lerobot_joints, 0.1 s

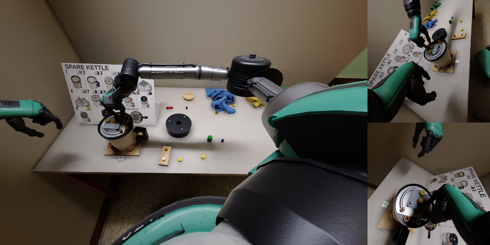R joints 78 36 -83 96 67 -54 18, 526 -15 170, 0 0 -100, 70 71 0, 5, tips 15 31 125, 16 58 126, 7 45 70, -10 42 61, -21 41 56. L joints 68 46 -58 76 101 -78 -58, 545 202 197, 1 0 -100, -16 99 0, 22, tips 15 -21 124, 15 -73 125, 6 -43 74, -10 -40 66, -21 -39 60. Torso joints 316. Base. Head -32 48. Camera 91 -42 567, 52 -35 -78, -53 -85 3
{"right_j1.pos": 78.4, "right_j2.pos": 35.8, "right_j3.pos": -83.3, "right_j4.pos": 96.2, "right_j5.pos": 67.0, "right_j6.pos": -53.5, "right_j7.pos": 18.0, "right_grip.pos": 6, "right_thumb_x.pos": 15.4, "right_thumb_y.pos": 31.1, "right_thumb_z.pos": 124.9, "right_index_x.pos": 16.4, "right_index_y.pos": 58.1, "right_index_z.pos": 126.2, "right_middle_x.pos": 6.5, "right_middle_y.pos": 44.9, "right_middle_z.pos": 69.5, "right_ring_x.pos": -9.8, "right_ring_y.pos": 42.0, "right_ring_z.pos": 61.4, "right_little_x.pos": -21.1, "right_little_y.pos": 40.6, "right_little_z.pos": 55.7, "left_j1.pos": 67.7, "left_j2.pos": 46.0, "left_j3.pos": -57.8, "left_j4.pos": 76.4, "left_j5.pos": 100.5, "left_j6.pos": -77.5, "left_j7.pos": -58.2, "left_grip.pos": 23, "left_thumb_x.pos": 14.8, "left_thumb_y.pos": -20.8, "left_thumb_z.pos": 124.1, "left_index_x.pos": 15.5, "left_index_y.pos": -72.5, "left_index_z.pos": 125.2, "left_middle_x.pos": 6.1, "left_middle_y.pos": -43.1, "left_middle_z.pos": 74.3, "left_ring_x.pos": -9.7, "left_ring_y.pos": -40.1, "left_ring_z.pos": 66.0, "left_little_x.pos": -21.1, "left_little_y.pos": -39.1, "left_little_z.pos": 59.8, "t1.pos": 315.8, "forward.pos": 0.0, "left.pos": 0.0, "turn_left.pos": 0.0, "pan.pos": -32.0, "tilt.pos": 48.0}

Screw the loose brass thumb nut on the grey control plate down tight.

{"right_j1.pos": 78.4, "right_j2.pos": 35.8, "right_j3.pos": -83.3, "right_j4.pos": 96.2, "right_j5.pos": 67.0, "right_j6.pos": -53.6, "right_j7.pos": 18.1, "right_grip.pos": 10, "right_thumb_x.pos": 18.4, "right_thumb_y.pos": 27.1, "right_thumb_z.pos": 124.9, "right_index_x.pos": 15.4, "right_index_y.pos": 63.1, "right_index_z.pos": 126.2, "right_middle_x.pos": 6.5, "right_middle_y.pos": 44.8, "right_middle_z.pos": 68.6, "right_ring_x.pos": -9.8, "right_ring_y.pos": 41.9, "right_ring_z.pos": 61.4, "right_little_x.pos": -21.1, "right_little_y.pos": 40.6, "right_little_z.pos": 55.3, "left_j1.pos": 67.7, "left_j2.pos": 46.0, "left_j3.pos": -57.8, "left_j4.pos": 76.4, "left_j5.pos": 100.5, "left_j6.pos": -77.5, "left_j7.pos": -58.2, "left_grip.pos": 23, "left_thumb_x.pos": 14.6, "left_thumb_y.pos": -20.9, "left_thumb_z.pos": 124.1, "left_index_x.pos": 15.4, "left_index_y.pos": -71.4, "left_index_z.pos": 125.6, "left_middle_x.pos": 6.1, "left_middle_y.pos": -43.3, "left_middle_z.pos": 74.2, "left_ring_x.pos": -9.8, "left_ring_y.pos": -40.1, "left_ring_z.pos": 65.1, "left_little_x.pos": -21.5, "left_little_y.pos": -39.7, "left_little_z.pos": 59.3, "t1.pos": 315.8, "forward.pos": 0.0, "left.pos": 0.1, "turn_left.pos": 0.0, "pan.pos": -32.0, "tilt.pos": 48.0}
